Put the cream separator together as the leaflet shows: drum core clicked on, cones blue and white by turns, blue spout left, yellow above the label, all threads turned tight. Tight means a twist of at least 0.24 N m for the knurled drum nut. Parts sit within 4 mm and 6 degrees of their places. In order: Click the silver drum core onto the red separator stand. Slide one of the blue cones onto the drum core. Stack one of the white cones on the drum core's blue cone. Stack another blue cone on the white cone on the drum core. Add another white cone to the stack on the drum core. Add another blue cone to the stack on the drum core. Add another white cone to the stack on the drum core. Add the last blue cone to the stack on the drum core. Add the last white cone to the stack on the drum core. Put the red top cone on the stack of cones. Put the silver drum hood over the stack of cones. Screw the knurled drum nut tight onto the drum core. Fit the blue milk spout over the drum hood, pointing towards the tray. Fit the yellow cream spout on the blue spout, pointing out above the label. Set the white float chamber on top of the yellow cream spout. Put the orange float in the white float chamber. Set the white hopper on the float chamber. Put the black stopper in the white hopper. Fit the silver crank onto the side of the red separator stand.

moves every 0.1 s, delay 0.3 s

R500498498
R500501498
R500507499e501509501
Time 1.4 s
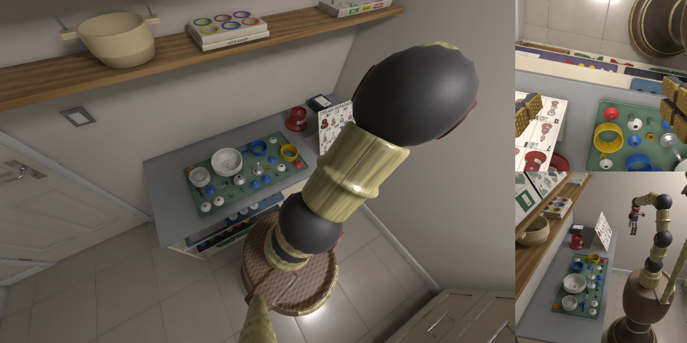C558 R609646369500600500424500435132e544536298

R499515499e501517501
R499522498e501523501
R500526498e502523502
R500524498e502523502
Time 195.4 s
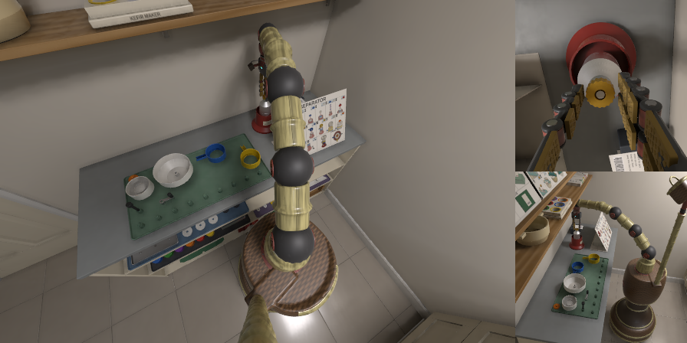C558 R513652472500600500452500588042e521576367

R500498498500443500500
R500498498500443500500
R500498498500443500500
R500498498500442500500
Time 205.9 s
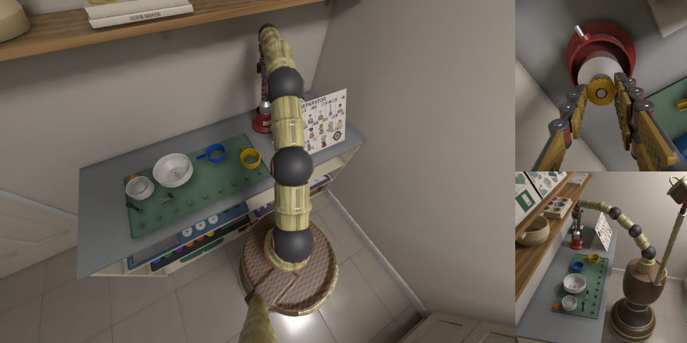C558 R513652472500600500497500400032e521576367

R500498498500554500500
R500498498500554500500
R500498498500554500500
R499498498500554500500
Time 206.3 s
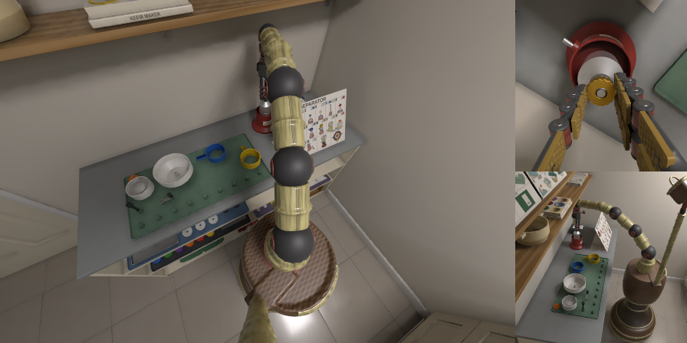C558 R513652472500600500449500414032e521576367

R499498498500555499500
R499498497500555499500
R499498497500554500500
R499498498500554500500
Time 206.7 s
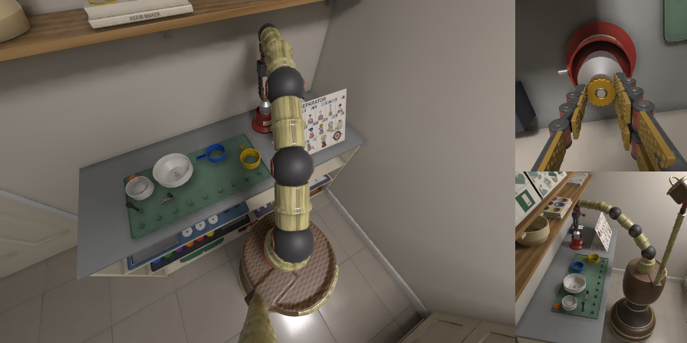C558 R513652472500600500403500474032e521576367

R498498498500554500500
R498498498500555499500
R498498498500555499500
R498498498500554500500
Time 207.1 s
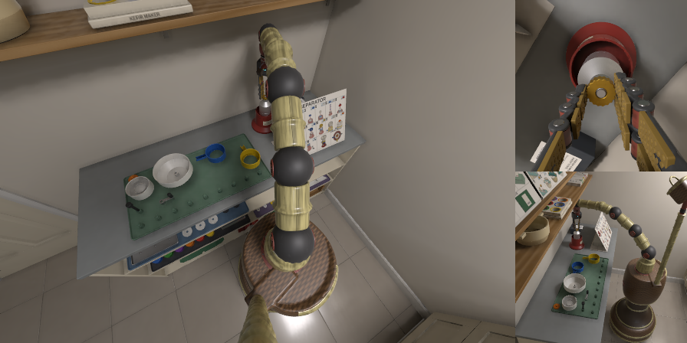C558 R513652472500600500414500550032e521576367

R498498498500554500500
R498498499500554500500
R499498499500551500500
R499498499501534500500
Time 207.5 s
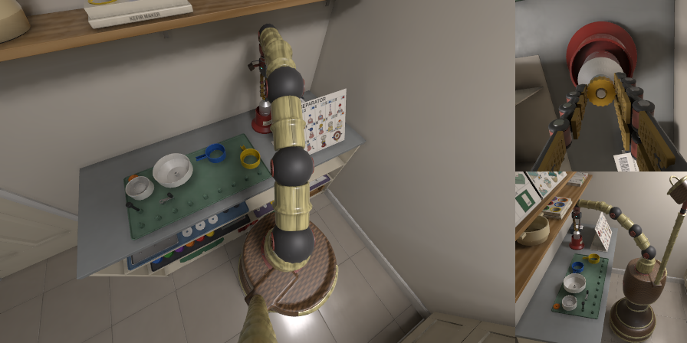C558 R513652472500600500475500597032e521576367

R500498498501516500500
hold
hold
R500498499500523500500
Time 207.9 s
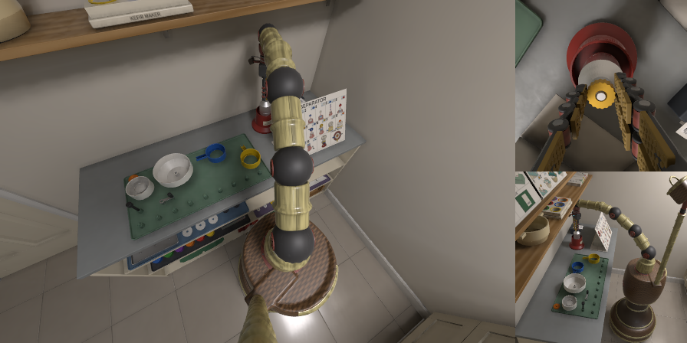C558 R513652472500600499538500592033e521577367

R500498499500545500500
R499498499501557500500
R500498498501554500500
R499498498501536500500
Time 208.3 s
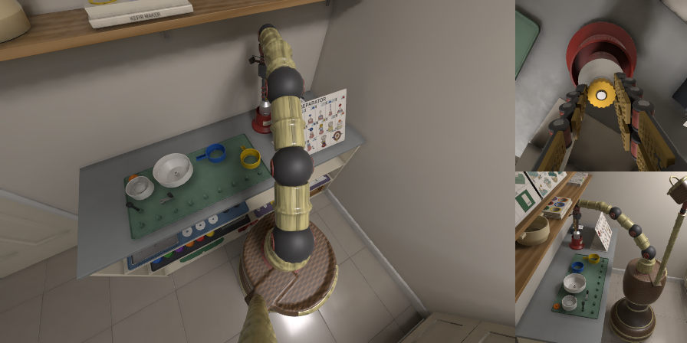C558 R513652472500600500551500586032e521577368

R499498498500515500500
hold
hold
R500498497500501500518
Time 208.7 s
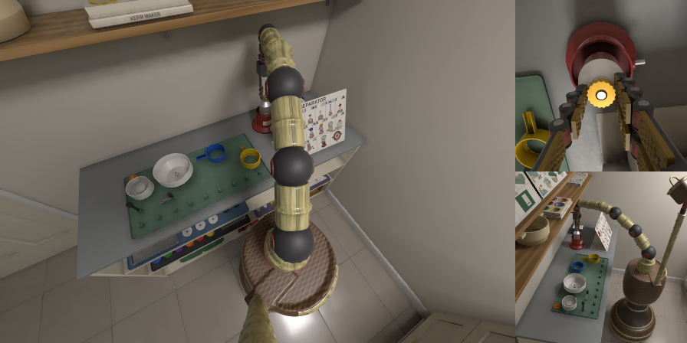C558 R513652472500600500594500535032e521576367

hold
hold
hold
hold
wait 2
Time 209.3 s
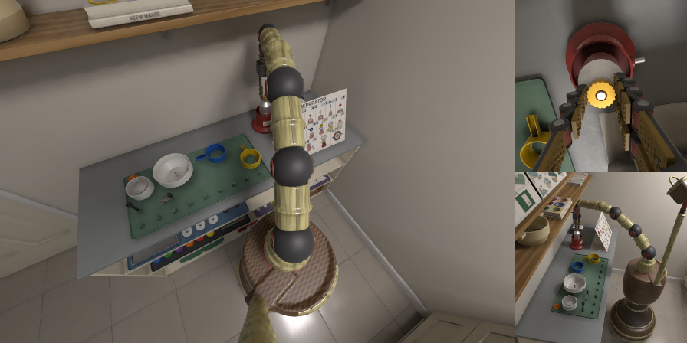C558 R513652472500600500595500532032e521576367

hold
hold
hold
hold
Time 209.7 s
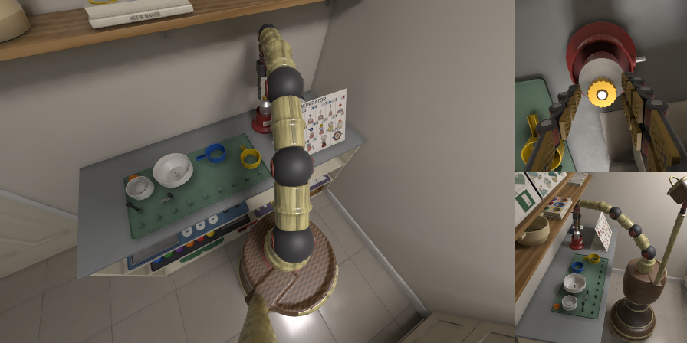C558 R513652472500600500595500532050e521576367

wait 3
R500489498
R499481496500499500500
R494476492500495501500
R486479485500491500500
R475488476500487500500
R465500467500485500540
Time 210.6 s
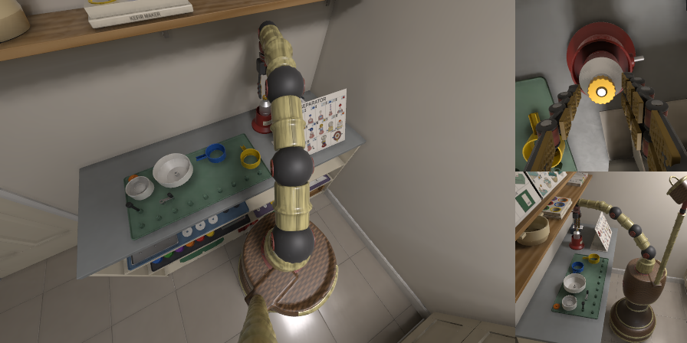C558 R513649472500600500595500532050e521575366

R462510463500486500540
R462514464500487500540
R464518465500488500540
R464519465500488500540
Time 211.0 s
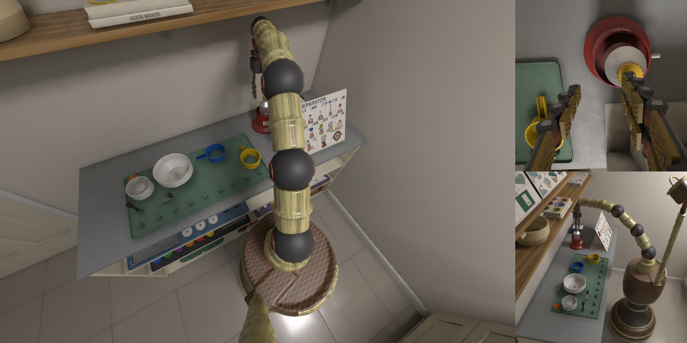C558 R504645463500600500588500547050e517567359

R464520465500489500540
R464521465499489501540
R465523465499489501540
R465523466500489501540
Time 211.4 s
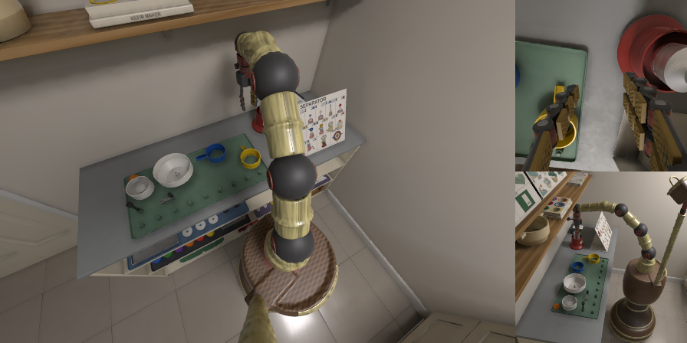C558 R488653450501600501578499563058e511559349

R465523466500489500540
R466524466500490500536
R466525467500490501500
R466527467499489501500
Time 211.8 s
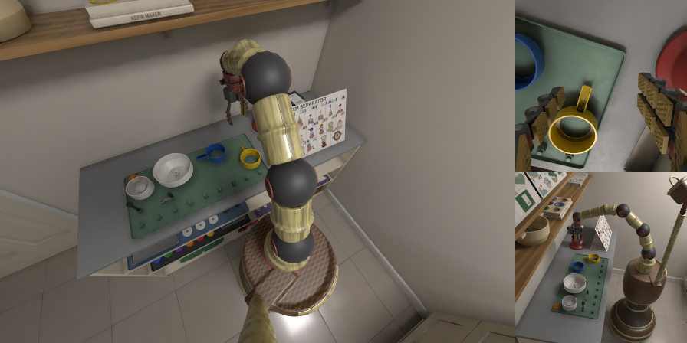C558 R473663436500600500567500574092e505556342

R467526468499488501500
R468528468500488500500
R469528469500488501500
R472527472500488501500
